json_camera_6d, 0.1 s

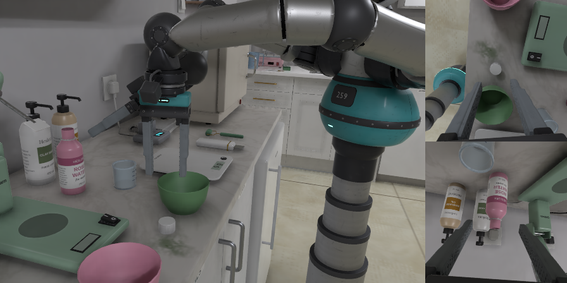R -237 -35 751, -84 50 19, -4 31 -95, 80. L -83 48 624, -4 95 31, -100 -5 4, 48. Camera 1272, 3 -95 -32
{"right": {"position": [-0.237, -0.035, 0.751], "rotation": [0.536, 0.809, 0.240, -0.038, 0.307, -0.951], "gripper": 0.080}, "left": {"position": [-0.083, 0.048, 0.624], "rotation": [-0.059, 0.309, -0.949, -0.998, -0.054, 0.045], "gripper": 0.048}}

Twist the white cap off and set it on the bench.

{"done": true}
